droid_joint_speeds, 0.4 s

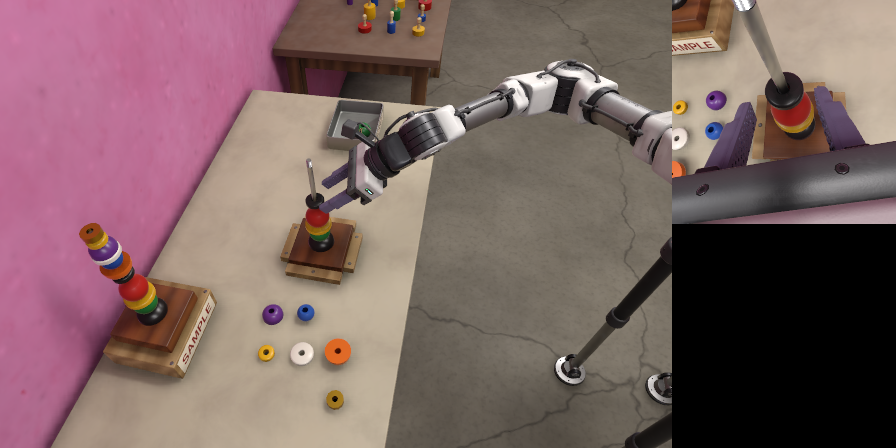R joints 65 77 -85 115 47 -61 -134, 852 -35 926, 76 12 -64, 15 -99 -1, 54. Torso joints 610. Base. Camera 665 562 1612, 18 -60 -78, -98 -20 -7

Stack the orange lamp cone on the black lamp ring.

[0.09, -0.03, -0.13, 0.34, -0.08, 0.00, 0.07, 0.40, -0.001, 0.000, 0.000, 0.000]
